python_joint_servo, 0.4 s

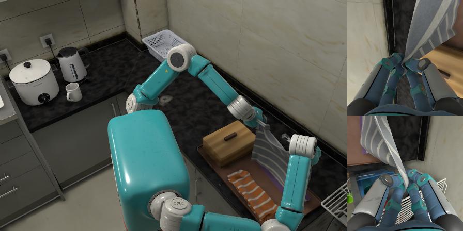R joints 76 48 -26 93 70 -97 72, 590 -205 318, 51 29 -81, 82 -44 36, 0, tips 0 -3 123, 7 0 125, 0 8 128, -4 0 127. L joints 150 24 -125 94 -71 56 -33, 524 43 288, 60 19 -77, -29 -85 -44, 0, tips 0 4 123, 9 0 126, 0 -6 124, -5 0 127. Torso joints 331. Base. Camera -28 -786 1259, 15 71 -69, 96 -27 -7
right.servo_j([1.334, 0.837, -0.449, 1.620, 1.215, -1.691, 1.252])
right.gripper.move(0.000)
right.move_thumb(0.000, -0.003, 0.123)
right.move_index(0.007, 0.000, 0.125)
right.move_middle(0.000, 0.008, 0.128)
right.move_ring(-0.004, 0.000, 0.127)
left.servo_j([2.614, 0.427, -2.188, 1.643, -1.232, 0.974, -0.573])
left.gripper.move(0.000)
left.move_thumb(0.000, 0.004, 0.123)
left.move_index(0.009, 0.000, 0.126)
left.move_middle(0.000, -0.006, 0.124)
left.move_ring(-0.005, 0.000, 0.127)
torso.move(0.331)
base.move(0.000, 0.000, 0.000)

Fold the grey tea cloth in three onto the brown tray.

right.servo_j([1.296, 0.831, -0.471, 1.676, 1.166, -1.687, 1.343])
right.move_thumb(0.000, 0.030, 0.090)
right.move_index(-0.037, 0.000, 0.071)
right.move_middle(0.000, -0.045, 0.065)
right.move_ring(0.049, 0.000, 0.065)
left.servo_j([2.567, 0.420, -2.140, 1.563, -1.202, 1.118, -0.631])
left.move_thumb(0.000, -0.031, 0.091)
left.move_index(-0.039, 0.000, 0.069)
left.move_middle(0.000, 0.037, 0.071)
left.move_ring(0.044, 0.000, 0.067)
